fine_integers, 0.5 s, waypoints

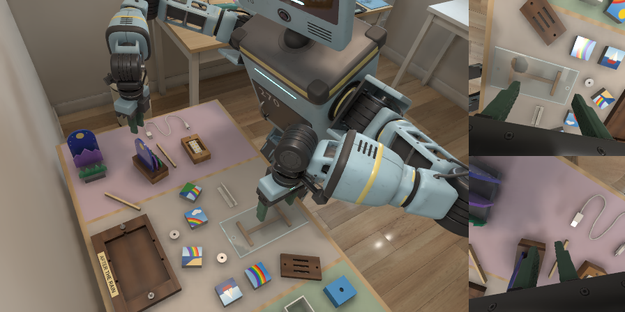R 497 -225 109, 1 1 -100, -85 -53 -1, 25. L 388 263 167, 1 -1 -100, 100 -9 1, 78. Base. Camera 779 495 813, -47 -48 -74, -77 63 9
49702,-22525,10924,-27358,15205,-42,2469,38839,26299,16716,23108,21169,12,7800,0,0,0

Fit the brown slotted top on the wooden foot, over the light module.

51557,-23813,11173,-27819,14353,-46,2469,37545,32683,11178,16250,26784,13,7800,-12,23,1
